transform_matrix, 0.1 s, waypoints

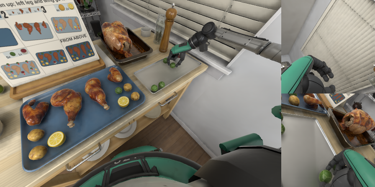R 541 -342 29, 0 0 -100, 54 84 0, 17, tips 15 24 125, 15 70 126, 6 43 74, -10 40 66, -21 39 59. L 522 141 382, 60 -62 -51, -37 34 -86, 14, tips 15 -32 124, 24 -62 125, 6 -61 125, -10 -40 66, -21 -39 60. Base. Head -14 49. Camera 116 -19 413, 55 -16 -82, -25 -97 2
right matrix: -0.843 0.538 0.002 0.541 0.538 0.843 -0.004 -0.342 -0.004 -0.002 -1.000 0.029; gripper: 0.017; thumb: 0.015 0.024 0.125; index: 0.015 0.070 0.126; middle: 0.006 0.043 0.074; ring: -0.010 0.040 0.066; little: -0.021 0.039 0.059
left matrix: -0.706 -0.371 0.603 0.522 -0.708 0.344 -0.617 0.141 0.021 -0.863 -0.505 0.382; gripper: 0.014; thumb: 0.015 -0.032 0.124; index: 0.024 -0.062 0.125; middle: 0.006 -0.061 0.125; ring: -0.010 -0.040 0.066; little: -0.021 -0.039 0.060
base: 0.000 0.000 0.000
head: -0.250 0.864

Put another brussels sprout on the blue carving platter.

right matrix: -0.843 0.539 0.005 0.541 0.539 0.843 0.005 -0.341 -0.002 0.007 -1.000 0.059; gripper: 0.000; thumb: 0.016 0.041 0.121; index: 0.017 0.052 0.121; middle: 0.006 0.043 0.071; ring: -0.010 0.040 0.063; little: -0.021 0.039 0.057
left matrix: -0.706 -0.371 0.603 0.521 -0.708 0.344 -0.617 0.140 0.021 -0.863 -0.506 0.381; index: 0.024 -0.061 0.125; middle: 0.006 -0.062 0.125
base: 0.000 0.000 -0.001
head: -0.246 0.864
